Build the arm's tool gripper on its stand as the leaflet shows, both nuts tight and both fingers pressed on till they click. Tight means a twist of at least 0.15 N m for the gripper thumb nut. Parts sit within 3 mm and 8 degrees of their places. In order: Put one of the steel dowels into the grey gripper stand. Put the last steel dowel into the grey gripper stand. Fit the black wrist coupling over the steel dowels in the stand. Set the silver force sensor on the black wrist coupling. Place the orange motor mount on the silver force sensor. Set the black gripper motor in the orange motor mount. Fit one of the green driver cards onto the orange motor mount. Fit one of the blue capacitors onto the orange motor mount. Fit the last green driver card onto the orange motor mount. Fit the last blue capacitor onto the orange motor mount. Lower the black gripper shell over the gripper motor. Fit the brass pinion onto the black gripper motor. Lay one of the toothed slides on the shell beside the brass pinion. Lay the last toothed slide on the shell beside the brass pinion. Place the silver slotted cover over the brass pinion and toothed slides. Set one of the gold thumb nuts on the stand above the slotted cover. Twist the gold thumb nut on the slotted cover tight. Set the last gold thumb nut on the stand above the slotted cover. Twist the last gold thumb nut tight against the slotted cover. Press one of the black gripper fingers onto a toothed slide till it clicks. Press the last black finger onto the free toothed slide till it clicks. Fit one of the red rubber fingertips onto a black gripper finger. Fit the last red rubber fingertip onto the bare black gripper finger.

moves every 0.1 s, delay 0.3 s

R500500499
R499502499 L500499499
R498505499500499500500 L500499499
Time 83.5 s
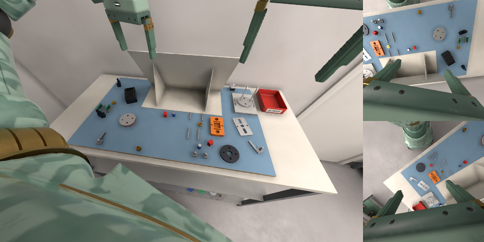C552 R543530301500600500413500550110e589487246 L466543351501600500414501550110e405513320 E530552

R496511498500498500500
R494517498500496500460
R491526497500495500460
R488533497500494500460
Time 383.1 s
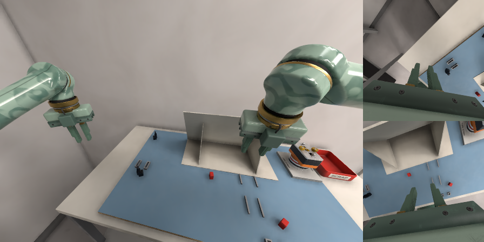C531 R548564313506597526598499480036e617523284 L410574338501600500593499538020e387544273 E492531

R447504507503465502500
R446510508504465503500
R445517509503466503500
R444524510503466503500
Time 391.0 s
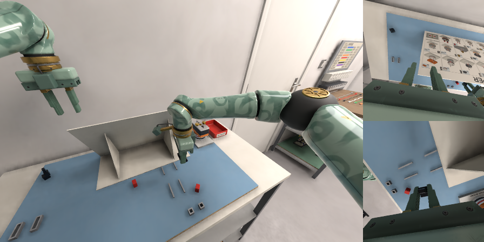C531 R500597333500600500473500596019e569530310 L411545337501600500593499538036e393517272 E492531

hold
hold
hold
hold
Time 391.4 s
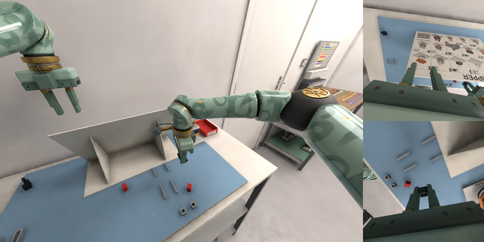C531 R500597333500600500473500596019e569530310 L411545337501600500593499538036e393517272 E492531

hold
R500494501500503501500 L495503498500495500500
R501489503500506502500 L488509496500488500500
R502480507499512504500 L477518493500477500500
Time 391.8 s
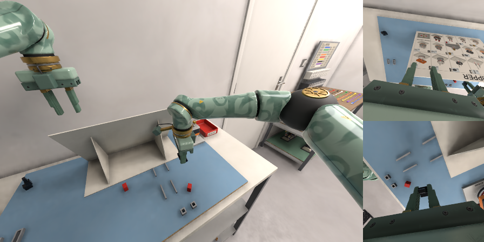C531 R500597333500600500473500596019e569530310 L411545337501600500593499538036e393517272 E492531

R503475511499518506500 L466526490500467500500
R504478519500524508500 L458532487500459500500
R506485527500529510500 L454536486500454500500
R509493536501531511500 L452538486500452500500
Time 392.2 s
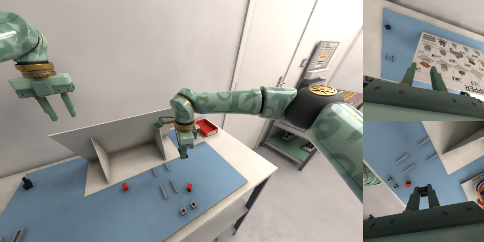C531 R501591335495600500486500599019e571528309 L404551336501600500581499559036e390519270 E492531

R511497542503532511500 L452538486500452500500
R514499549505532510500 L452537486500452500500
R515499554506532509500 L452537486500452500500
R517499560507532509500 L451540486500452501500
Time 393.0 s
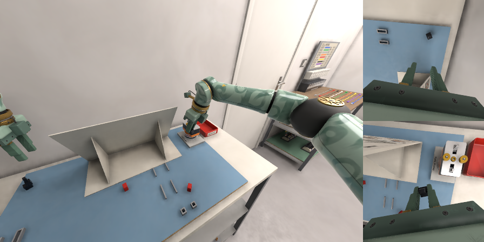C531 R510586371475594522568501573019e578535309 L364583325501600500458500591036e373533254 E492531

R507506523504509501500 L483529495501483501500
R504503511503504501500 L493513498501492501500
R501501503501501500500 L498504499
R500499500 L500499499500500500500
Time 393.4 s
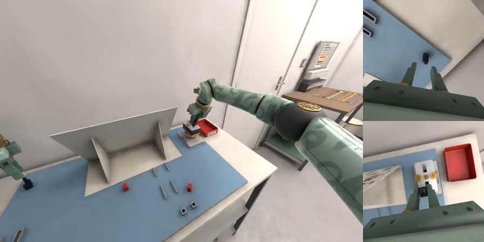C531 R516588390478591536586500552019e571538311 L350603321501600501420500560036e371540252 E492531

hold
L501499500
hold
hold
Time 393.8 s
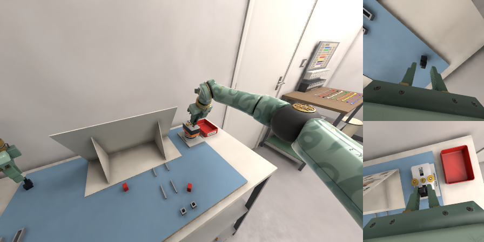C531 R516588392479590537587500550019e569539311 L348605321501600501417500556036e371542252 E492531

R501499499 L501499500
hold
L501499500
L501499500
hold
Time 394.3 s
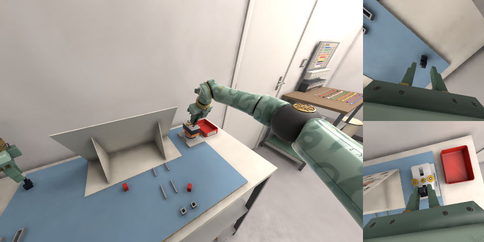C531 R516588392479590537587500550019e569539311 L348605321501600501417500556036e371542252 E492531

hold
R500500499
R500502499500501500500
R500503500
R500503500
R500502499
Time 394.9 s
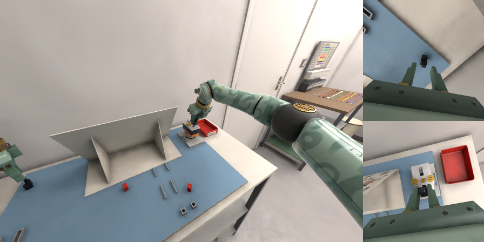C531 R516589392479590537587500550019e569539311 L349605321501600501418500557036e371542252 E492531

R501502499
R501502499
R500502500
R500502500
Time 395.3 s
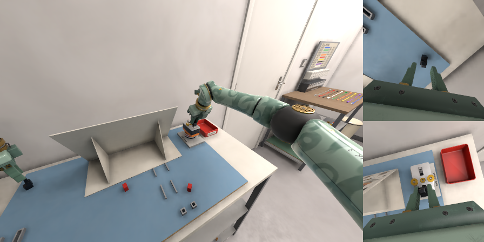C531 R516590392479590537587500549019e569540311 L349605321501600501418500557036e371542252 E492531

R500502499
R501502499
R500503499
R500503500
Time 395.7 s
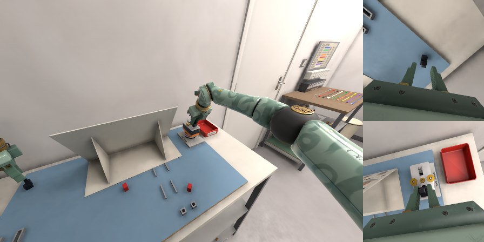C531 R516591392479590537587500549019e569541311 L349605321501600501418500557036e371542252 E492531

R500503500
R500502499
R500503499
hold
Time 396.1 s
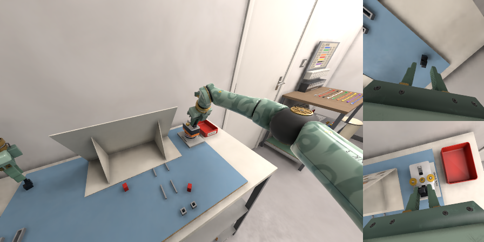C531 R516593392479590537587500549019e569542311 L349605321501600501418500557036e371542252 E492531

hold
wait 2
R500501499500500500515
R500501499500500500508
R501500500
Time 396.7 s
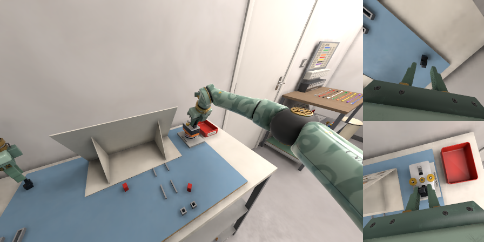C531 R516593392479590538587500549019e569542311 L349605321501600501417500557036e371542252 E492531

hold
hold
hold
hold
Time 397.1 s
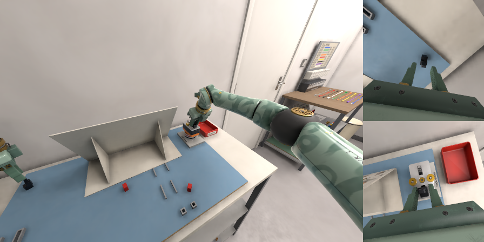C531 R516594392479590538587500549027e570542311 L349605321501600501418500557036e371542252 E492531

R500493499 L500511499
R500484499 L500523499500499500500
R500471499 L500530500
R501463497499500499500 L500529500500499500500
R506467490497500498500 L500520499
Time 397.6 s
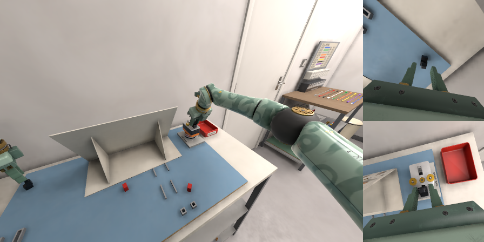C531 R516592392479590538587500549027e569542311 L348608321501600501417500556036e371542252 E492531

R511481481494500497500 L500508499501499500473
R518500469490500495500
R524514459487500493500
R528524453484500492500
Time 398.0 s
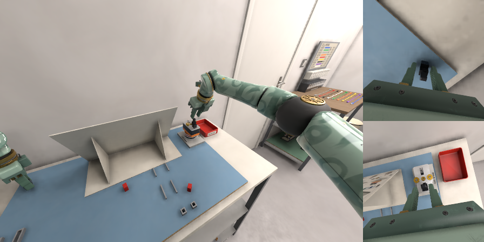C531 R518579389481592535587499549027e570534310 L349618321501600501417500555032e373547254 E492531

R529526450483500491500
R527527453484500491500
R523525460487500493500
R517523470490500495500
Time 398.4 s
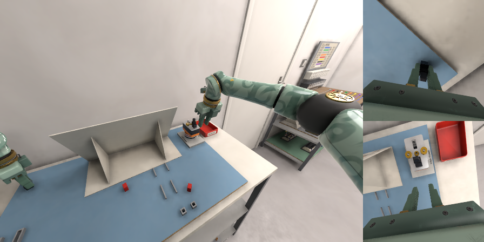C531 R528585373490598518587500549027e580532308 L349618321501600501416500555019e372547254 E492531

R511519481493500497500
R505512491496500498500
hold
hold
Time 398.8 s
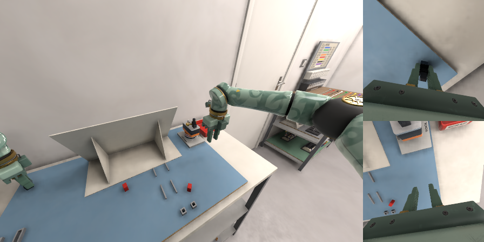C531 R536595358499600502587499549027e588533306 L349618321501600501416500555019e372547254 E492531

L500500499
L500499499
L503495497500503500500
L508488495500507500500
L515477490500512500500
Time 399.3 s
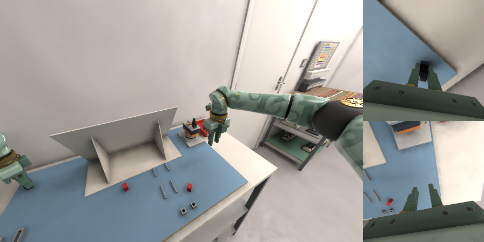C531 R537597357501600500587500549027e588534306 L349618321501600501416500555019e372547254 E492531

R501499499 L523467486499518500500
L532458483499524500500e490482473
L538452481499529500500e492481474
L542449481499532499500e494485479
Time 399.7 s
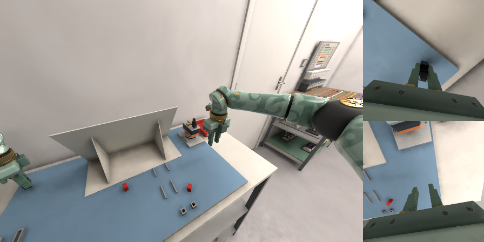C531 R537597357501600500587500549027e588534306 L352614319500600501422499563019e370545249 E492531

L544449483499534499500
L545451485499534499500
R500499500 L545453488499534499500
L547461491499534500500
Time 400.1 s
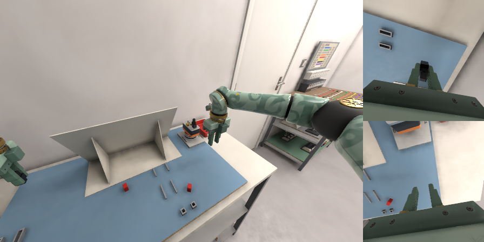C531 R537597357500600500587500549027e588534306 L366595312500600502452498588019e366539239 E492531

L547470493499534500500
L548481496499534500500
L549489498499533499500
L550493501499533499500e510490522
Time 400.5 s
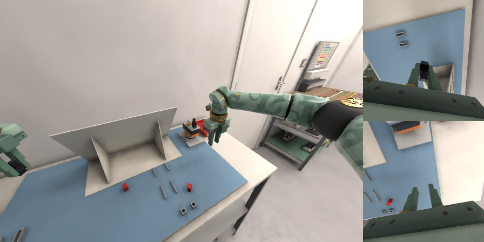C531 R537597357501600500587500549027e588534306 L385576307500600502499498600019e366533237 E492531

L551494503499534499500e512488524
L550495506500533500500e515491529
L549496508500532499500e517494531
L542501508500527499500
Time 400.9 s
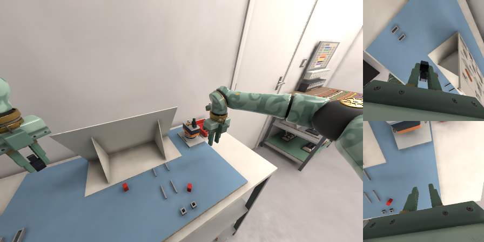C531 R537597357501600500587500549027e588534306 L405570305500600501546499589019e369529244 E492531

L535505508500522499500
L524506506501515499500
L515506503500509499500
L507504501500504500500
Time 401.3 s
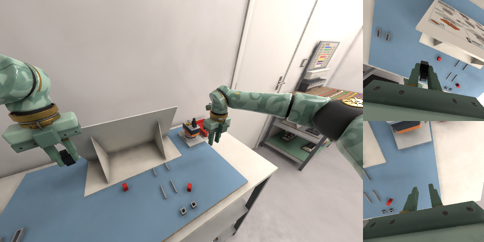C531 R537596357501600500587500549027e588534306 L424569308500600500580500560019e376525255 E492531

L502501500
hold
hold
hold
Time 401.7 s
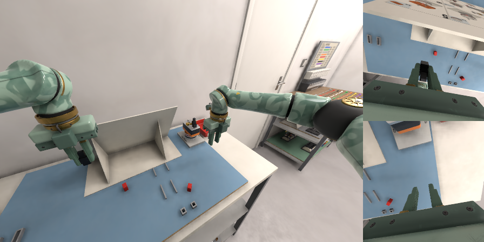C531 R537596357501600500587500549027e589534306 L432571310501600500588499547019e379527261 E492531

hold
L499500499
hold
hold
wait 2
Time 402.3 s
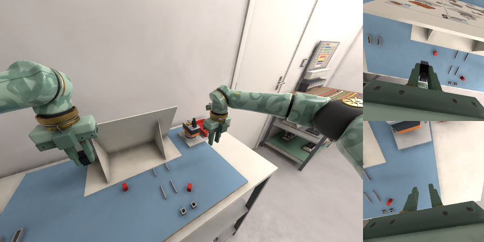C531 R537596357501600500587500549027e588534306 L431571310501600500588499547019e379527261 E492531

B502496500
B504488500
B508479500
B511470501
B514462501
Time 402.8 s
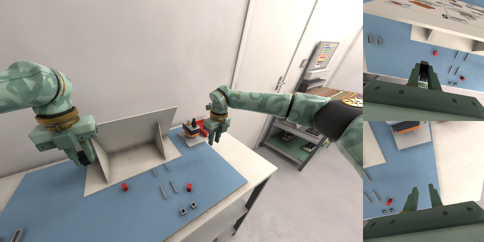C531 R537596357501600500587499549027e589534306 L432571310501600500588499547019e379527261 E492531

B516455501
B519449501
L501499500 B521443501
B523439501
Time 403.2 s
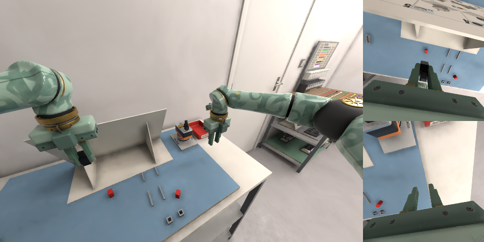C531 R537596357501600500587499549027e587534305 L432571310501600500588499547019e377527260 E492531

B524436502
B524436502
B524435502
B523437501
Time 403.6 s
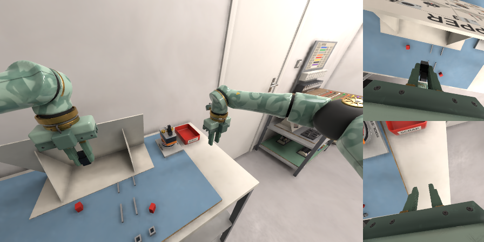C531 R537596357501600500587500549027e585534304 L431571310501600500588499547019e376527259 E492531

B522439501
B521443501
B520447501
B517454501
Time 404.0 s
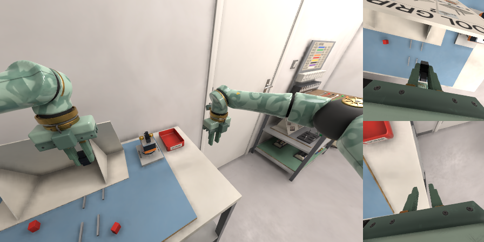C531 R537596357500600500587500549027e585534304 L431571310501600500588500547019e376527259 E492531

B514461501
B511469501
B508477501
B505487500
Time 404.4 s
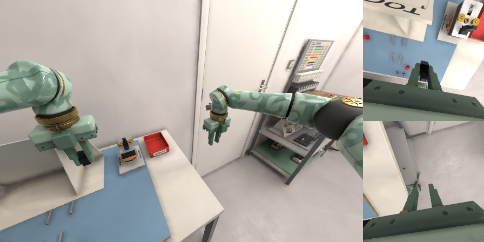C531 R537596357500600500587500549027e586534304 L431571310500600500588500547019e376527259 E492531

hold
hold
hold
hold
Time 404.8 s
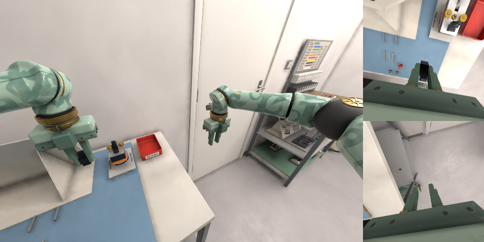C531 R537596357500600500587500549027e588534305 L431571310500600500588500547019e378527260 E492531

hold
hold
hold
L497500509
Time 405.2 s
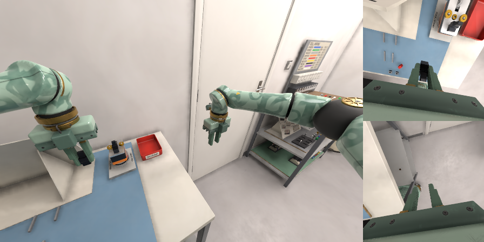C531 R537596357501600500587500549027e588534306 L431571310501600500588499547019e379527261 E492531

L494500521
L489501539
L485502554
L485503563
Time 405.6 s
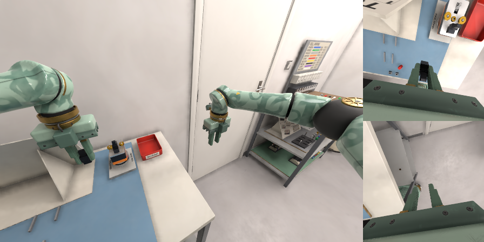C531 R537596357501600500587500549027e588534306 L431571313501600500588499547019e379527261 E492531

L486505564
L491511558
L496518548
L501526535
